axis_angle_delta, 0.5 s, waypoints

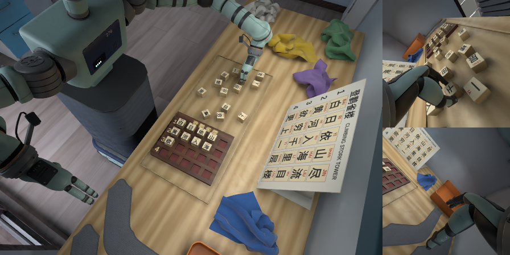R 419 -424 1084, 0 0 -100, 100 -1 0, 81, tips 13 -10 103, 18 89 104, 3 90 105. L 585 315 796, 0 0 -100, -10 99 0, 16, tips 12 -19 104, 12 -60 105, 5 -37 62. Base. Camera 710 -408 1580, -24 42 -87, 88 48 -1

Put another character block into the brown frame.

right position: 0.0 0.0 0.0; rotation: -0.40 0.11 0.91 0.5; thumb: 0.0 0.0 0.0; index: 0.0 0.0 0.0; middle: 0.0 0.0 0.0
left position: -0.1 -1.2 2.5; rotation: -0.07 -0.14 -0.99 0.5; gripper: 0.0; thumb: 0.2 -1.6 -0.5; index: 0.2 1.6 -0.5; middle: 0.0 0.0 -0.3
base: 0.0 0.0 0.0
